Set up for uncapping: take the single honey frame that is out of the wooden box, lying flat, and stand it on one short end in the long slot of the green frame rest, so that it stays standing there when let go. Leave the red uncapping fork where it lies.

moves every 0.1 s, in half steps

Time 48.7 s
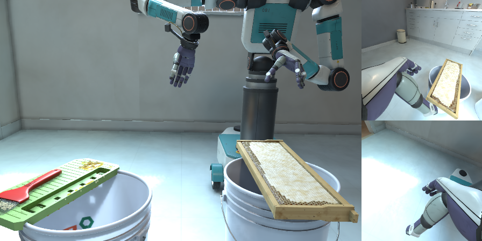C514 R495529533466590471502531595093t515490622i521603619m504605623r487605619l472601598e462452575 L592526514457575450424500565093t515510622i521397619m504395623r487394619l472399598e664530570

hold
R500504500e500508500 L500506500e494508520
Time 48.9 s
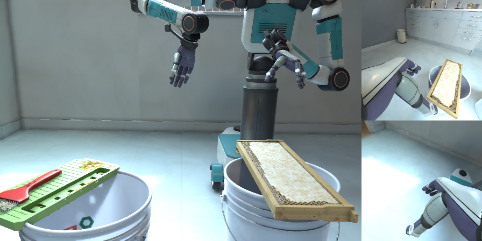C514 R495529533466590471502531595093t515490622i521603619m504605623r487605619l472601598e462452575 L592526514457575450424500566093t515510622i521397619m504395623r487394619l472398598e664530570

R500518500e500530504 L500520500e482524557
R499536503502500499500e501560513 L499536503502500499500e473538583
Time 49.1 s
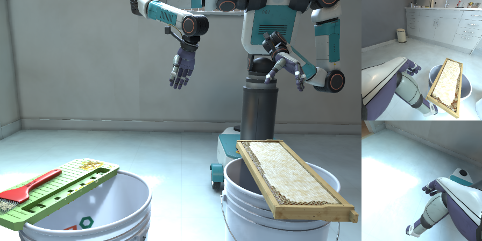C514 R495531533466590472502531595093t515490622i521603619m504605623r487605619l472601598e462454575 L592528514457575450424500566093t515510622i521397619m504395623r487394619l472398598e662533576

R501548502e504576514 L501548502e471540589
R502554499e504582514 L500552500e484538565
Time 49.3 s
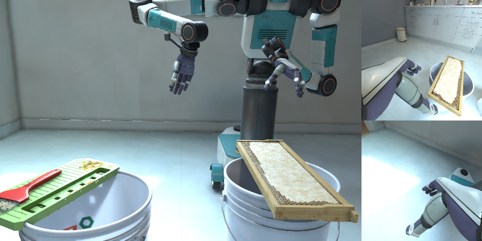C514 R495538533466590472502530595093t515490622i521603619m504605623r487605619l472601598e462462576 L592535515457576451424499566093t515510622i521397619m504395623r487394619l472398598e659537585

R500548500e507586519 L500548500e496536529
R500538500e510584522 L500538500e501538506
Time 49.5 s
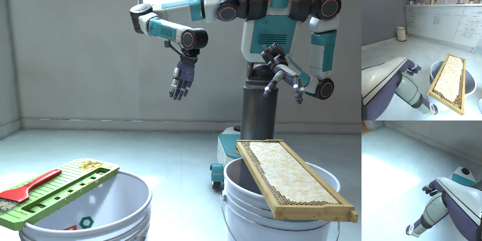C514 R495542533466590472502530595093t515490622i521603619m504605623r487605619l472601598e463471578 L592539514457576451424500566093t515510622i521397619m504395623r487394619l472398598e658541589

R500536500e510582522 L500536500e500538500
R500534500e513580523 L500534500e500538500
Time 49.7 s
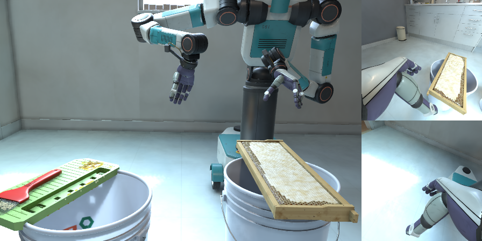C514 R495546533466590472502530595093t515490622i521603619m504605623r487605619l472601598e464480581 L592543514457576451424500565093t515510622i521397619m504395623r487394619l472398598e658545589

R500522500498500501500e513574523 L500522500498500501500e497538497
Re509544515 L500506500
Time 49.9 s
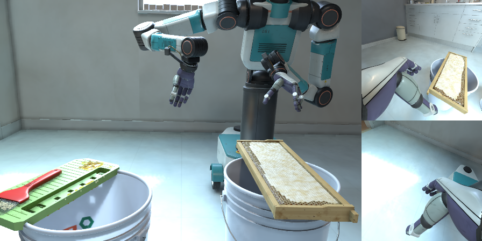C514 R495550533466590472502531595093t515490622i521603619m504605623r487605619l472601598e466489584 L592547514457576451424500566093t515510622i521397619m504395623r487394619l472398598e658549589

hold
hold
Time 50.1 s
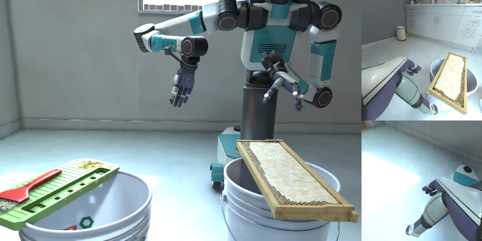C514 R495549533466590472502531595093t515490622i521603619m504605623r487605619l472601598e467491584 L592546514457575450424500565093t515510622i521397619m504395623r487394619l472398598e657550589

hold
hold
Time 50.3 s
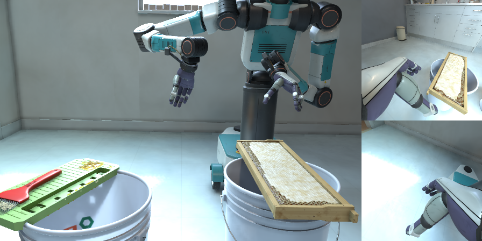C514 R495549533466590472502531595093t515490622i521603619m504605623r487605619l472601598e466490584 L592546514457575450424500566093t515510622i521397619m504395623r487394619l472398598e658550589

R503496497499504494500 L507500501500496500500
R509492491498508486500e499494503 L517500499500492500500
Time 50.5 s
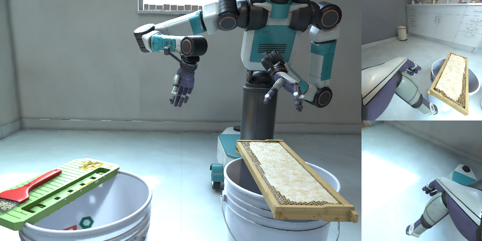C514 R496549532469591472505531595093t515490622i521603619m504605623r487605619l472601598e467491584 L593546514458575450423500564093t515510622i521397619m504395623r487394619l472398598e658550589

R517486485500514476500e495486498 L530504497500488500500
R521480479502522466500e493482499 L540506495500482500500
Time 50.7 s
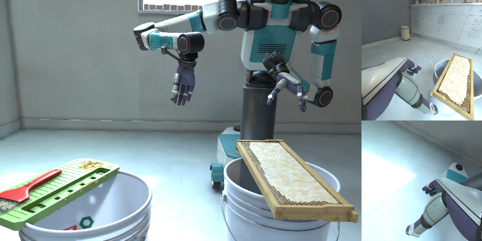C514 R498547530476594474514530594093t515490622i521603619m504605623r487605619l472602598e466489584 L597547514461576448420500560093t515510622i521397619m504395623r487394619l472398598e659550590

R527476472501528455500e496484502 L549506492500478500500e502488537
R531474468501532449500e500496504 L558508493500474500500e500486547
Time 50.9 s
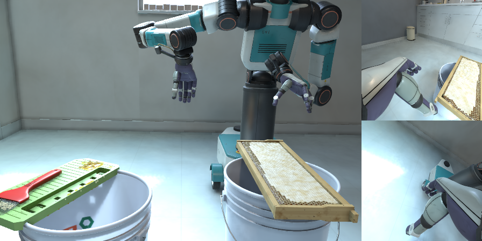C514 R502544527490597476530526592093t515490622i521603619m504605623r487605619l472602598e466487584 L603547513465575444415500553093t515510622i521397619m504395623r487394619l472398598e659548593

R533474467501534449500e504512505 L561510494500472500500e505490531
R532476465503536450500 L562510491499472498500e507494519
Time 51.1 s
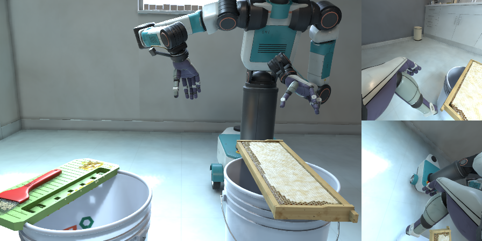C514 R506542524506597477546518587093t515490622i521603619m504605623r487605619l472602598e466488585 L610549512471575441410500543093t515510622i521397619m504395623r487394619l472398598e660547597

R532476465506538451500 L563508493499472498500e493490532
R533478462509538452500 L561508494500472500500e487488535
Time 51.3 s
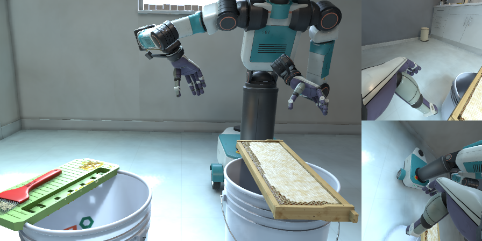C514 R510539520520595478561506579093t515490622i521603619m504605623r487605619l472602598e467490584 L617550511478575438406500534093t515510622i521397619m504395623r487394619l472398598e660546600

R531478463511538453500 L555506494500474500500
R531478463514540454500 L546506494500478500500
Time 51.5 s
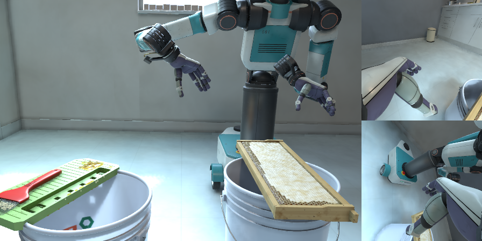C514 R513537517530593478569494572093t515490622i521603619m504605623r487605619l472602598e467492583 L622550510482575437404500527093t515510622i521397619m504395623r487394619l472398598e659545602

R529478462517540455500 L533506496500484500500
R528478461519540456500 L521504497499490498500
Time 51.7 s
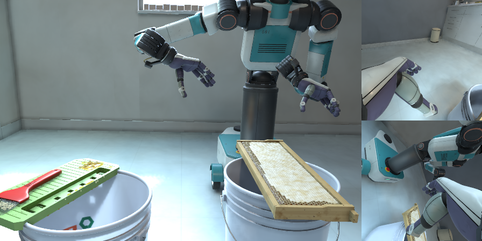C514 R517534511545586478578473557093t515490622i521603619m504605623r487605619l472602598e467494583 L626551509486575436402500520093t515510622i521397619m504395623r487394619l472398598e659545603

R528480461520540458500 L510500498
R525480460523540459500
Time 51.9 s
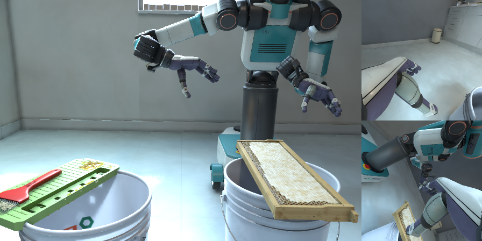C514 R521532507555580478580456542093t515490622i521603619m504605623r487605619l472602598e468496582 L627551509488575435402500519093t515510622i521397619m504395623r487394619l472398598e659545603

R524482460525540460500
R523484459528538461500
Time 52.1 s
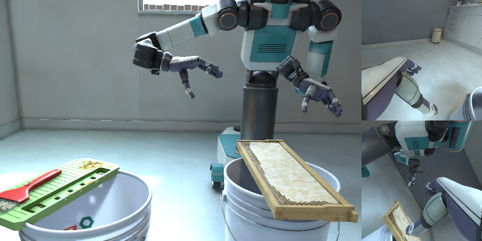C514 R524530502564574477577441524093t515490622i521603619m504605623r487605619l472602598e469499582 L627551509488575435402500519093t515510622i521397619m504395623r487394619l472398598e658545603

R523484459531538463500
R523486459534538464500
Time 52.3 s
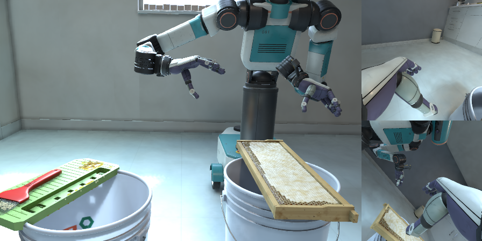C514 R525528499569569477572431510093t515490622i521603619m504605623r487605619l472602598e470501583 L627551509488575435402500519093t515510622i521397619m504395623r487394619l472398598e658545603

R520490458534536464500
R519492456537536465500 L502500499
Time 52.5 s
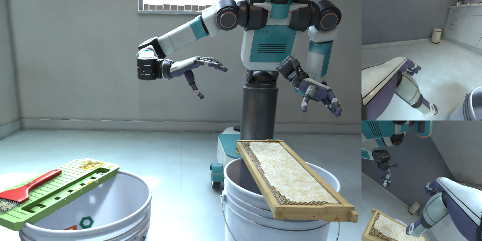C514 R528526493576561475559421486093t515490622i521603619m504605623r487605619l472602598e472504583 L627551509488575435402500519093t515510622i521397619m504395623r487394619l472398598e658545603

R520494453539534466500
R520496453540534468500
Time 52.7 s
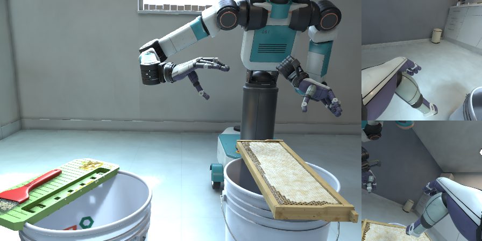C514 R530526489579556475549418472093t515490622i521603619m504605623r487605619l472602598e473507583 L627551509488575435402500519093t515510622i521397619m504395623r487394619l472398598e658545603

R517500457542534472500
R518502458545532473500
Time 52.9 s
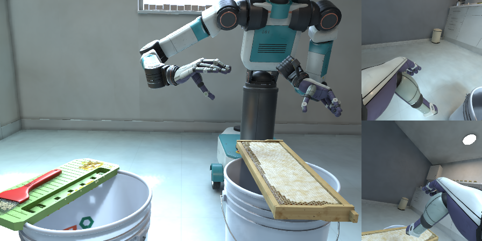C514 R532526484582551473535419453093t515490622i521603619m504605623r487605619l472602598e474508583 L627551509488575435402500519093t515510622i521397619m504395623r487394619l472398598e658545603

R516504459546532472500
R516506459547532474500
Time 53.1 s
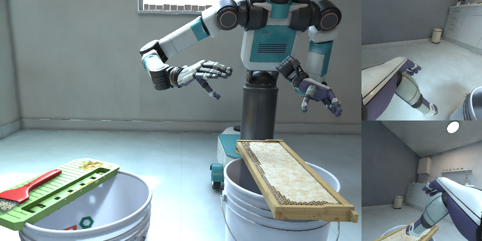C514 R534526478584546472516429432093t515490622i521603619m504605623r487605619l472602598e473508583 L627551509488575435402500519093t515510622i521397619m504395623r487394619l472398598e658545603

R516510459549530477500
R518512458550528479500
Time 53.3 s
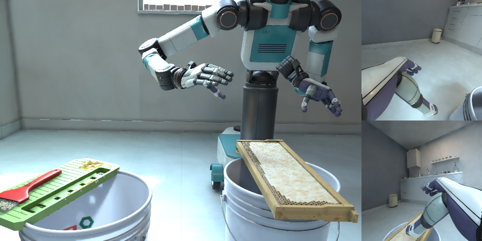C514 R536527474585544472506438421093t515490622i521603619m504605623r487605619l472602598e472506581 L627551509488575435402500519093t515510622i521397619m504395623r487394619l472398598e659545603

R518514458550528479500
R518516458551528481500 L500500500
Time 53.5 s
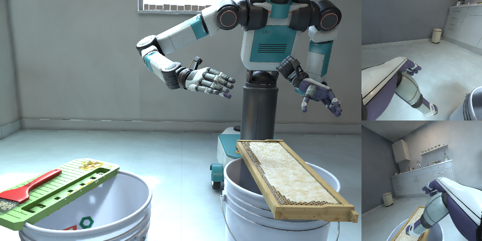C514 R538529468586542471489459409093t515490622i521603619m504605623r487605619l472602598e470503578 L627551509488575435402500519093t515510622i521397619m504395623r487394619l472398598e659545603

R519520460551526485500
R518520463551526487500
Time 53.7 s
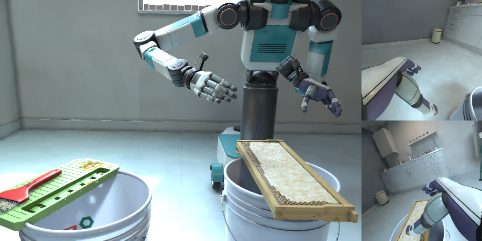C514 R540532464586543471479478405093t515490622i521603619m504605623r487605619l472602598e468499572 L627551509488575435402500519093t515510622i521397619m504395623r487394619l472398598e659545603

R515520466548524489500
R511520471542522491500
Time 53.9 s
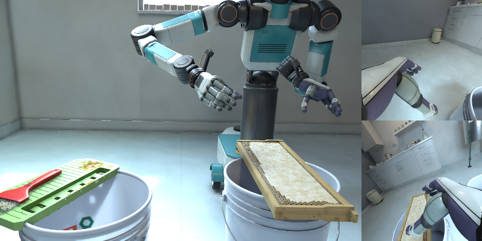C514 R542534460585544471470496405093t515490622i521603619m504605623r487605619l472602598e466494565 L627551509488575435402500519093t515510622i521397619m504395623r487394619l472398598e659545603

R511522471543522493500e498480448
R512524470548522493500e507498448
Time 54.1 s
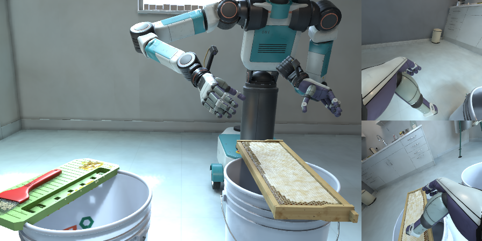C514 R543537457584547472462513409093t515490622i521603619m504605623r487605619l472602598e466491559 L627551509488575435402500519093t515510622i521397619m504395623r487394619l472398598e659545603

R518528472550522494500e512512446
R516526473549522497500
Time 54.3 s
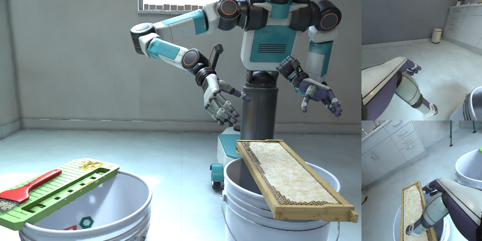C514 R545540454583550474455531416093t515490622i521603619m504605623r487605619l472602598e467492553 L627551509488575435402500519093t515510622i521397619m504395623r487394619l472398598e658545603

R516528473549522497500
R515526475546520499500
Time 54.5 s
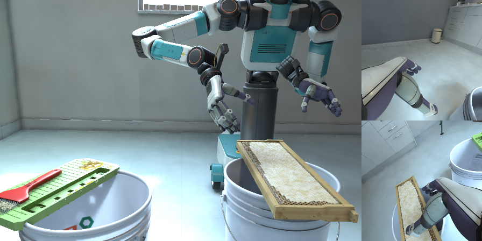C514 R546543451581553477449546427093t515490622i521603619m504605623r487605619l472602598e470495547 L627551509488575435402500519093t515510622i521397619m504395623r487394619l472398598e658545603

R516526477545520501500
R514524478543520502500
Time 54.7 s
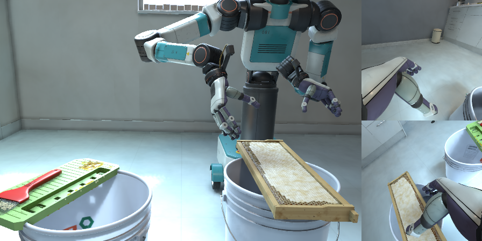C514 R548546449580557480444557440093t515490622i521603619m504605623r487605619l472602598e473499541 L627551509488575435402500519093t515510622i521397619m504395623r487394619l472398598e658545603

R512524479541518503500
R511524482539518504500
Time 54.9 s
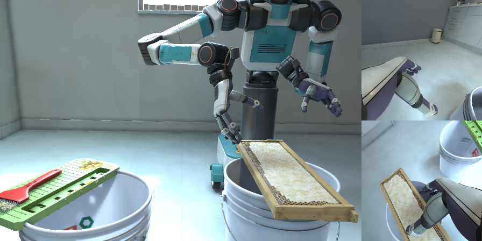C514 R549548447578560483441563450093t515490622i521603619m504605623r487605619l472602598e477502535 L627551509488575435402500519093t515510622i521397619m504395623r487394619l472398598e658545603

R511524482536518505500
R511522482534516506500
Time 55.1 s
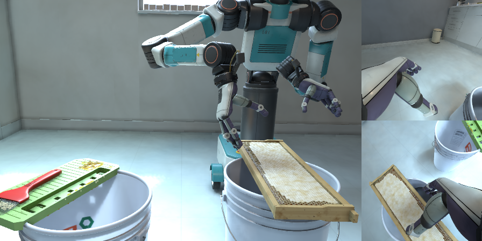C514 R550552445576564487436569466093t515490622i521603619m504605623r487605619l472602598e482504529 L627551509488575435402500519093t515510622i521397619m504395623r487394619l472398598e658545603

R510522484534514506500
R508524485533514505500
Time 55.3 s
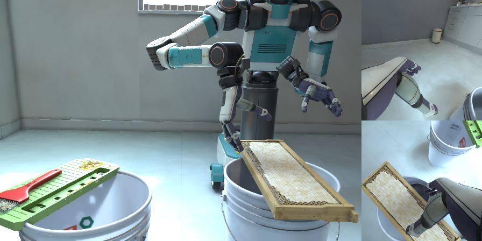C514 R551554444574566491434571475093t515490622i521603619m504605623r487605619l472602598e487505523 L627551510488575435402500519093t515510622i521397619m504395623r487394619l472398598e658545603

R507522486529514506500e539500455
R508520488525514506500
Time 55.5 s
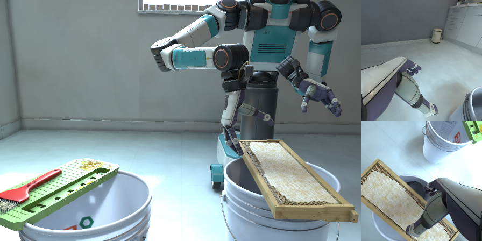C514 R552557442572569495431571490093t515490622i521603619m504605623r487605619l472602598e491506518 L627551509488575435402500519093t515510622i521397619m504395623r487394619l472398598e658545603

R507514490520510504500
R504512494514506502500
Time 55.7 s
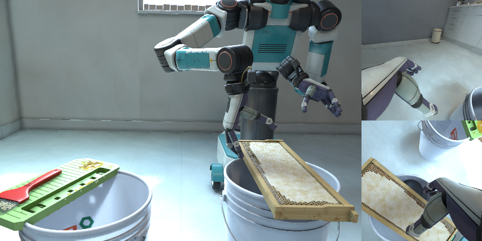C514 R553559441571570497430571496093t515490622i521603619m504605623r487605619l472602598e494506515 L627551509488575435402500519093t515510622i521397619m504395623r487394619l472398598e658545603

R503506497508504503500
hold
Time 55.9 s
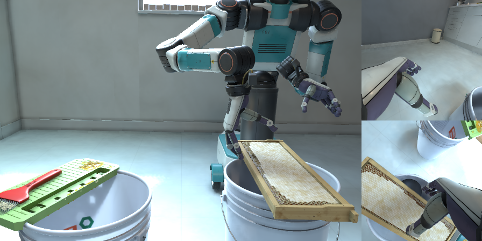C514 R553560441571571499429571500093t515490622i521603619m504605623r487605619l472602598e496506513 L627551509488575435402500519093t515510622i521397619m504395623r487394619l472398598e658545603

R504498498502500499500
hold
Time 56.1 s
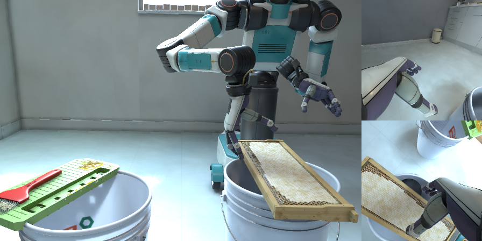C514 R553560441571571499429571500093t515490622i521603619m504605623r487605619l472602598e496506513 L627551509488575435402500519093t515510622i521397619m504395623r487394619l472398598e658545603

R500500500500500500500
hold
hold
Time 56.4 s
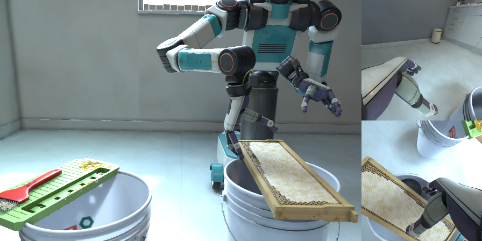C514 R553560441571571499429571501093t515490622i521603619m504605623r487605619l472602598e496506513 L627551509488575435402500519093t515510622i521397619m504395623r487394619l472398598e658545603

R500498500
hold
hold
